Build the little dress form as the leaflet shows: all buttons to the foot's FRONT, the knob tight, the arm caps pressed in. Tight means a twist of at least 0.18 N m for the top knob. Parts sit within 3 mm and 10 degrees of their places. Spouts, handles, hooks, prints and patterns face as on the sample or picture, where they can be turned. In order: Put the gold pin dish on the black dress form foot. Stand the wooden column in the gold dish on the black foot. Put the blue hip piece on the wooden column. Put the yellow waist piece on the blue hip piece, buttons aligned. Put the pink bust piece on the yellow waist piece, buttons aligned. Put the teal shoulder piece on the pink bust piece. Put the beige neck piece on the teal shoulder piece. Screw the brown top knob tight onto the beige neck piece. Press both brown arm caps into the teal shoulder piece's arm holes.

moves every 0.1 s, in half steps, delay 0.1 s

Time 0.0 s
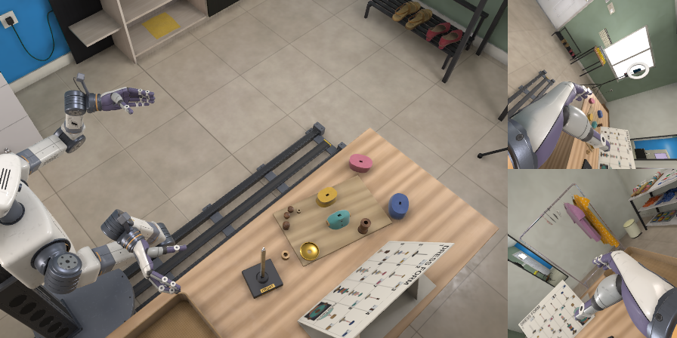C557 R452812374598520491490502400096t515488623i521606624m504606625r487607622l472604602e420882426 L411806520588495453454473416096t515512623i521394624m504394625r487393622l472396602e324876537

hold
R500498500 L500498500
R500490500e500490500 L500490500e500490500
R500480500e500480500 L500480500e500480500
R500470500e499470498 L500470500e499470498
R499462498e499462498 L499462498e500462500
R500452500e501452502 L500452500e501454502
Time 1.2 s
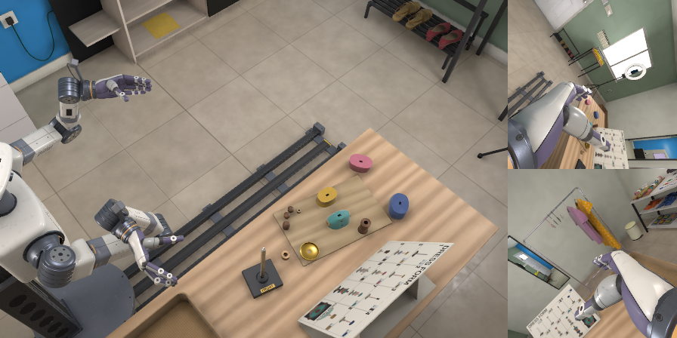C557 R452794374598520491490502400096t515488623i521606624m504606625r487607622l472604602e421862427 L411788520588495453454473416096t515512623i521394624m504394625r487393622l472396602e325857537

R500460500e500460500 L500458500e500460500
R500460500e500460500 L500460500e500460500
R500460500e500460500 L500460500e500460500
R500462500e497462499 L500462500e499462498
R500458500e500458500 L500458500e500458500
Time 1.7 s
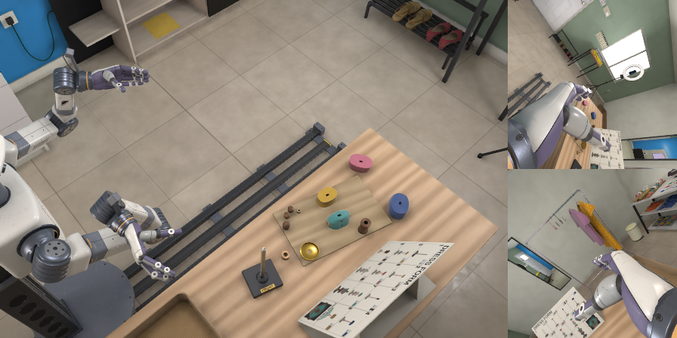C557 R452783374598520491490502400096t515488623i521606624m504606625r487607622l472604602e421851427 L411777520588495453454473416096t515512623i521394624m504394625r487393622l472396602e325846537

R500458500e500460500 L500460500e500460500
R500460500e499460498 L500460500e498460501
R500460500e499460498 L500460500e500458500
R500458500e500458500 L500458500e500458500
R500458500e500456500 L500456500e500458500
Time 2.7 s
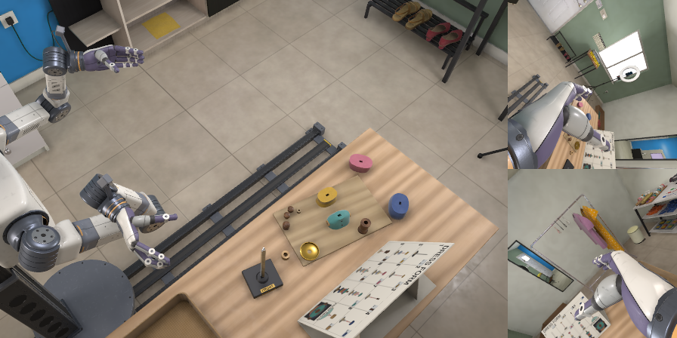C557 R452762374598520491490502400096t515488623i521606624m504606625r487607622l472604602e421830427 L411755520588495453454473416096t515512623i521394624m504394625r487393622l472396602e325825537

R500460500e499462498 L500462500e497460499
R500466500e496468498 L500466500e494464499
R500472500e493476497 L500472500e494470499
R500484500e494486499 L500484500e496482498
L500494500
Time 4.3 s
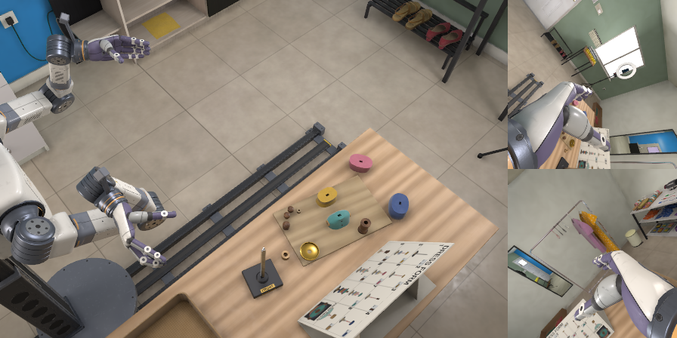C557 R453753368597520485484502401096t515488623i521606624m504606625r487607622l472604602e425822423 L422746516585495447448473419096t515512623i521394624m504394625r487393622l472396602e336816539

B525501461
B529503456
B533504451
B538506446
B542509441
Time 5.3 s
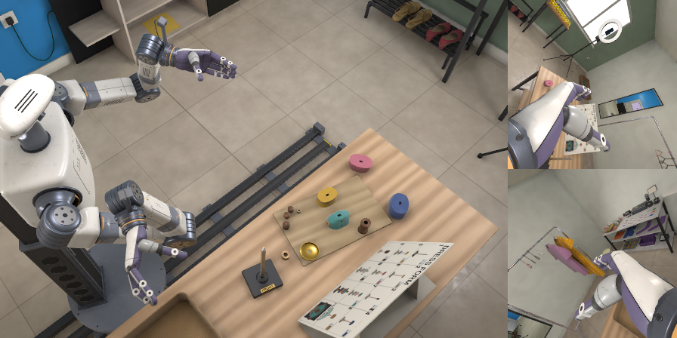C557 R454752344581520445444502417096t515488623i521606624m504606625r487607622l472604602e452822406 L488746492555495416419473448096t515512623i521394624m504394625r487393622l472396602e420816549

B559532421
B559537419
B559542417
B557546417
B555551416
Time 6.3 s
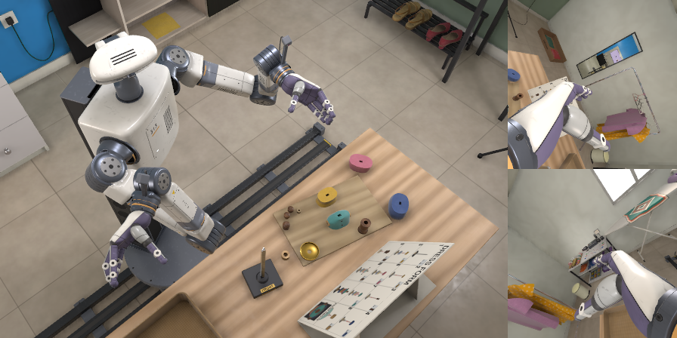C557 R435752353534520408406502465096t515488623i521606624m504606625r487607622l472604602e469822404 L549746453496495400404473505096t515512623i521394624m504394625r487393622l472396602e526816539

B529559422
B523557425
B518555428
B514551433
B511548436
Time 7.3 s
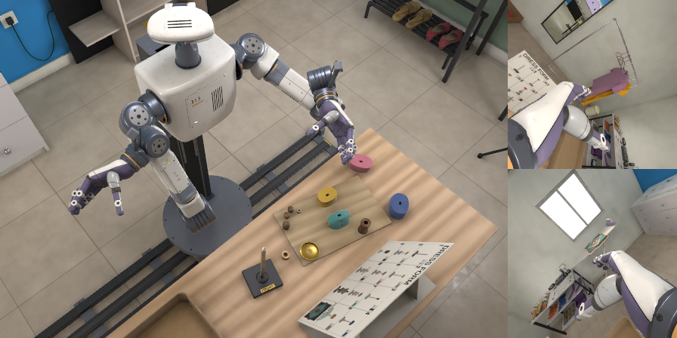C557 R406752393488520403401502513096t515488623i521606624m504606625r487607622l472604602e460822422 L553746429450495414417473550096t515512623i521394624m504394625r487393622l472396602e573816515

B499522465
B499518471
B499514477
B499510484
B499506490
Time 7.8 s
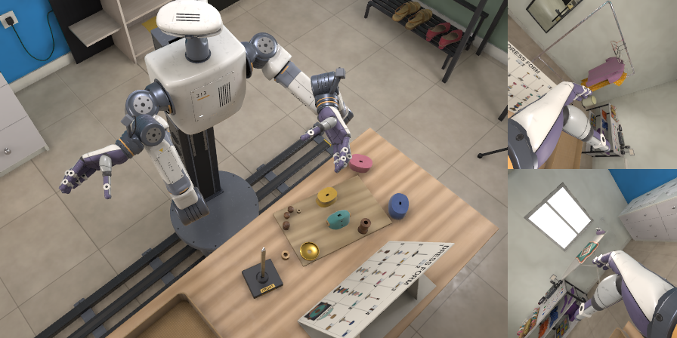C557 R399752404478520405403502523096t515488623i521606624m504606625r487607622l472604602e456822428 L549746425441495419423473558096t515512623i521394624m504394625r487393622l472396602e578816508

B499503495
hold
hold
hold
hold
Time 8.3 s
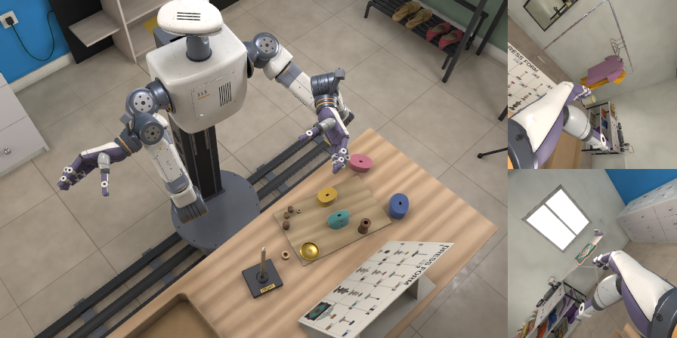C557 R399752405477520405403502524096t515488623i521606624m504606625r487607622l472604602e455822429 L549746424441495420423473558096t515512623i521394624m504394625r487393622l472396602e578816508

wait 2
Li499500500m500505500r500501500
Li497500500m500529496r500518501l500505503
Li496500500m501553477r501547490l503533506
Li495500500m502551460r502562461l507560489
Lm502529456r502542450l507556459
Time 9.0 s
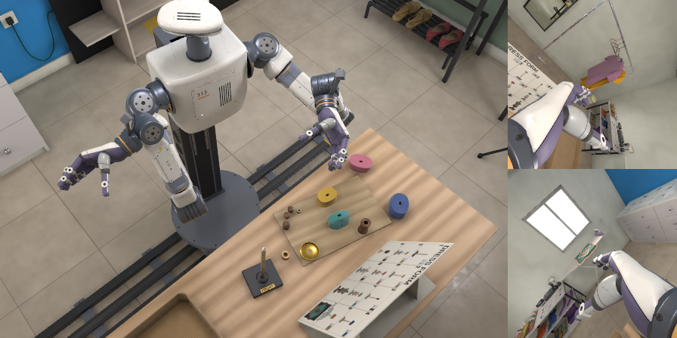C557 R399752405477520405403502524096t515488623i521606624m504606625r487607622l472604602e455822429 L549746424441495420423473558080t515512623i518395624m505439611r488431617l474419609e578816508

Lr501516459l502527455
Lm500501490l501504474
Lm500501497l500499491
Lr501500498l501500496
Ll500499497
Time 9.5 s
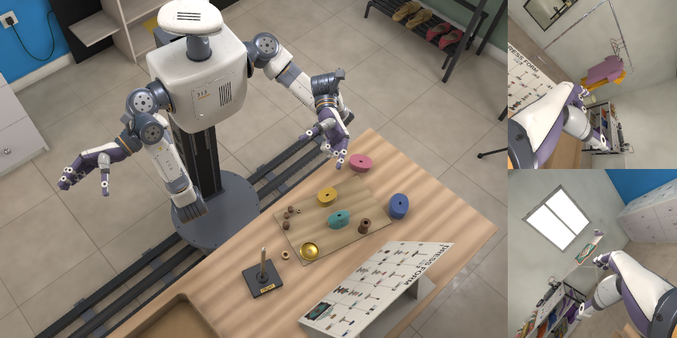C557 R399752405477520405403502524096t515488623i521606624m504606625r487607622l472604602e455822429 L549746424441495420423473558072t515512623i515395624m506456575r490460567l478462562e578816508

R496504490498502504500e477520501 L500506500t500490502i500510502
R490512469492508510500e428556506 L501518502502500496500t500490503i500515504m500500499r500500499l500500499
R480522446486514516500e381586518 L503532501504502495500t500496501i500507501m500499500
R473530427481520519500e375594539 L502546499506502491500t500491501i500509501
R470538419479518523500e407590562 L503556501508502490500t500474501i501524500m500500497r500500498l501499498
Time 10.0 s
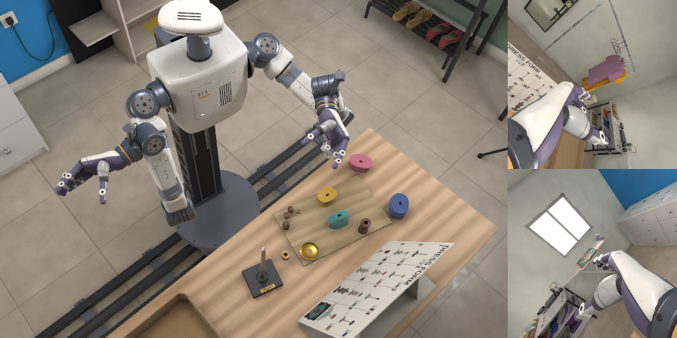C557 R396755397468511406405496531096t515488623i521606624m504606625r487607622l472604602e435837432 L549751425440498420423474558058t515504625i515407626m506456574r490460566l478461560e579819511

R474546415478510528500e424582574 L505564504507502489500t500499500i500499500m500501500r500500501l501500500
R481552417476500529500 L508570505507504489500t501490500i501509499m500500499r500500499l500500499
R484556423476492529500 L507570503509502487500t500513498i500484498m500500502r500500501l500500501
R485562429481484529500 L504570502510502489500l500500501
R488564436484478527500 L504570502510502489500
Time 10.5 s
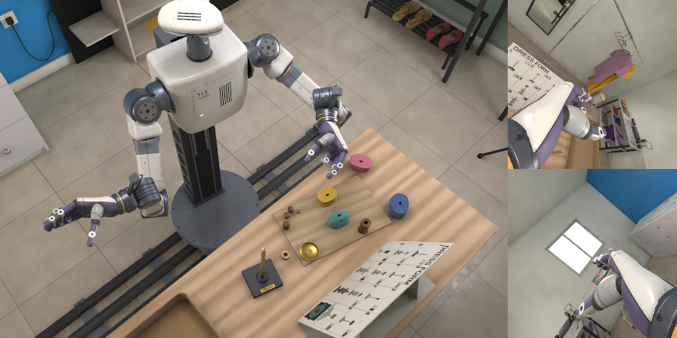C557 R390767376466483407409479537096t515488623i521606624m504606625r487607622l472604602e414854452 L550769425439511422422478558046t515495626i515412627m506456574r490460565l479461559e579828522

R493562445487472525500 L504572502509504487500
R497560454492468521500 L507570503509504487500
R501560464496466519500 L507570503507502489500
R503558467496466517500 L507570503507502489500
R504556473500466514500 L504570502510502489500e501514539
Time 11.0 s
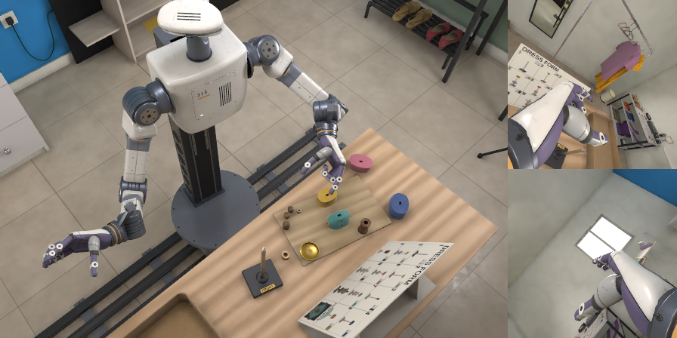C557 R390783363497471404408463514096t515488623i521606624m504606625r487607622l472604602e395857468 L552788426439523424421482559056t515502625i515404625m506457574r490460566l479461560e578834532

R509552477502464515500 L506572501510502489500e501510539
R511548484507464515500 L506570501507502489500
R514546489509464514500 L504570502507502489500
R515546493510464512500 L504572502508502490500
R517544496510464512500e448478530 L506570501508502490500
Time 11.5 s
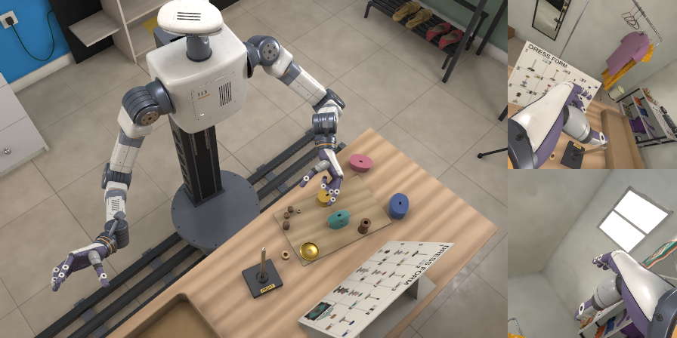C557 R394796358531477408414451483096t515488623i521606624m504606625r487607622l472604602e380854478 L553807427440534428421486559056t515502625i515404625m506457574r490460566l479461560e577838542

R519542500512464511500 L506572501508502490500
R521542503515466512500 L506572501507502489500
R524540508516466514500 L504572502507502489500
R526538512516466514500 L504572502508502490500
R526538514517468513500e521516518 L504570502508502490500
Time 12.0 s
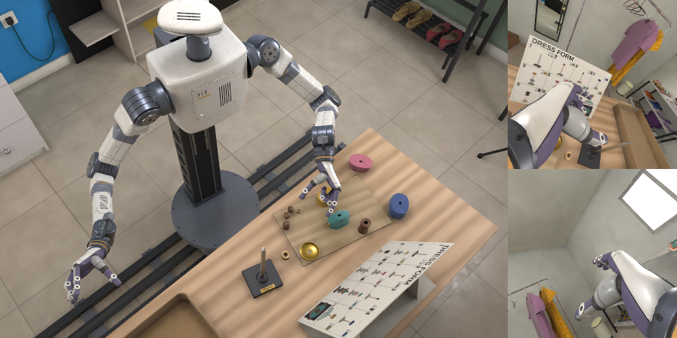C557 R401808359561493421431447452096t515488623i521606624m504606625r487607622l472604602e372850485 L554826427442545432421489560056t515502625i515404625m506457574r490460566l479461560e575841548

R525538517519468514500e527520516 L504570502508502490500
R526536519519468514500e503502512 L506572501507502489500
R527536523519468514500e474484512 L504570502507502489500
R524536527520470516500e459474514 L501572502508502490500
R522536531521470515500 L503570501506502491500
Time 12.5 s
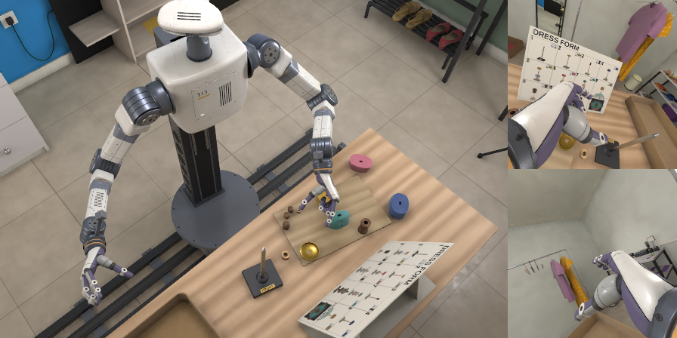C557 R408819365580513442455450426096t515488623i521606624m504606625r487607622l472604602e370849489 L555845428446554436421493561056t515502625i515404625m506457574r490460566l479461560e572843553

R523534533522470517500 L504572502506502491500e494506509
R524536534521472518500 L506572501507502489500
R522534538521472518500 L506570501507502489500
R519534540522472517500 L503570501506502491500
R512532542523474518500 L501572502506502491500
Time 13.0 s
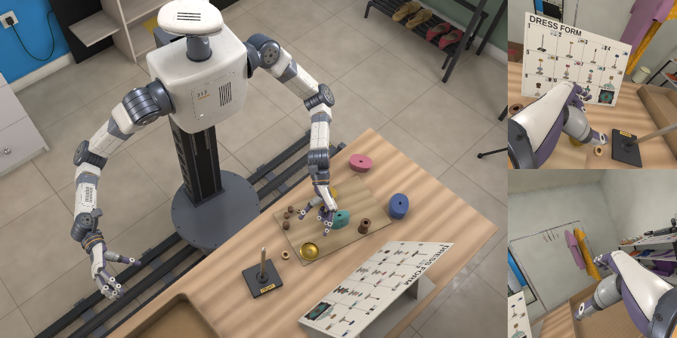C557 R414829376588535469483461409096t515488623i521606624m504606625r487607622l472604602e359840491 L557864428450563441422496562056t515502625i515404625m506457574r490460566l479461560e570846554

R511532543522474519500 L504570502508502490500
R508532547522474519500 L504570502508502490500
R507532548523474521500 L503572501505502490500
R503532550524476523500 L503570501505502490500e485510495
R502532551523476521500 L504560502506500491500e490506495
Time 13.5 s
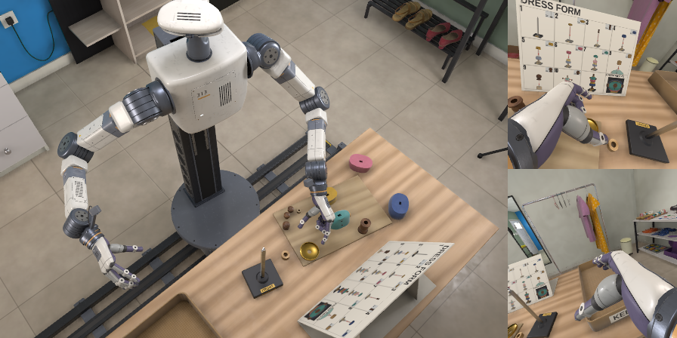C557 R417838389584554498511480402096t515488623i521606624m504606625r487607622l472604602e350829491 L557883429454570446423499564056t515502625i515404625m506457574r490460566l479461560e566849554

R502530548522478519500 L503548501506500494500
R503526543521480518500 L501536502502500496500
R502520532516484514500e482468490 L501522502502502496500
R501510516 L500510500
hold
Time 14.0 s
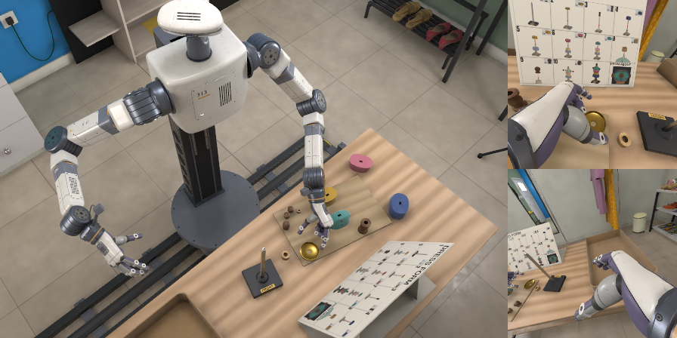C557 R417845401574564522528500404096t515488623i521606624m504606625r487607622l472604602e345820490 L558893429457574449424500565056t515502625i515404625m506457574r490460566l479461560e564850553

hold
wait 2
L510506501t500501500i500499500
L518514503498498501500
L520520502
L513522501
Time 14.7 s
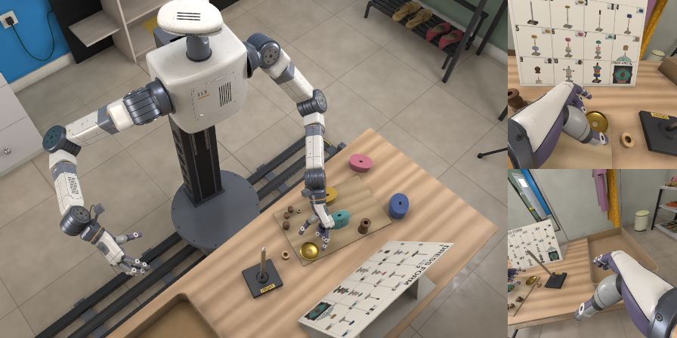C557 R417845401574564522529500404096t515488623i521606624m504606625r487607622l472604602e345821490 L560895429457574448423501564058t515503625i515403625m506457574r490460566l479461560e565850553

L506514501
hold
L500502500
hold
hold
L496518493
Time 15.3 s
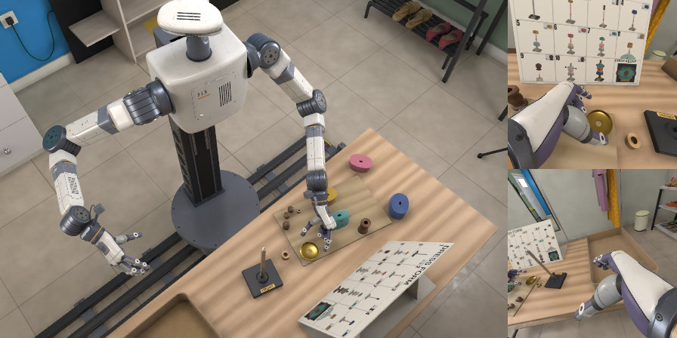C557 R417845401574564522529500404096t515488623i521606624m504606625r487607622l472604602e345821490 L561898430457574448423501564058t515503625i515403625m506457574r490460566l479461560e564850553

L491538489502500499500
L486550485
L488548484
L490540488
L493530493
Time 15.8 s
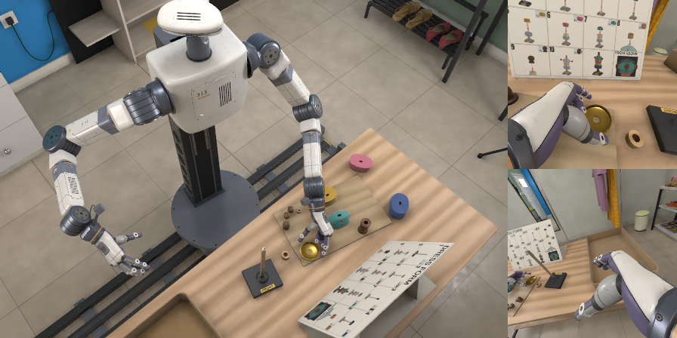C557 R417845401574564522529500404096t515488623i521606624m504606625r487607622l472604602e345821490 L559908426457574449423500564058t515503625i515403625m506457574r490460566l479461560e559853547

L497516495
L499506498
hold
hold
Lt500489500i500512500
hold
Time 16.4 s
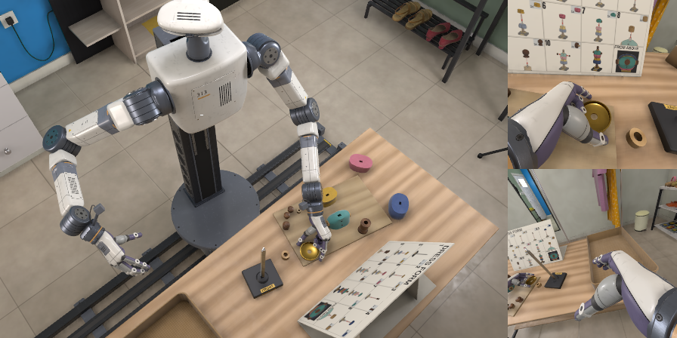C557 R417845401574564522529500404096t515488623i521606624m504606625r487607622l472604602e345821490 L558911426457574448423500564057t515502625i515404626m506457574r490460566l479461560e558854546

Lt500490500i500511500
Lt500499500i500501500
Lt500493500i500508500m500500498r500500499l500500498
Lt501486500i501515500m500500497r500500497
Lt501483500i501517500m500500497l501500497
Lt500481499i501518499m500500497r500500497
Lm500500497r500500497l501499497
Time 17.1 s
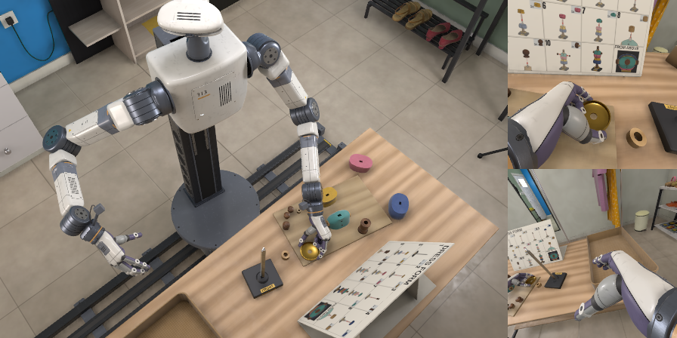C557 R417845401574564522529500404096t515488623i521606624m504606625r487607622l472604602e345821490 L558911426458574448423500564045t515495625i515413626m506456571r491460563l479461557e558854546

Lt501482499m500500497r500500497
Lm500500497r500500497l500500498
Lm500500497r500500497l500500498
hold
Lm500500497r499499498l500499498
L500498500
L500482500
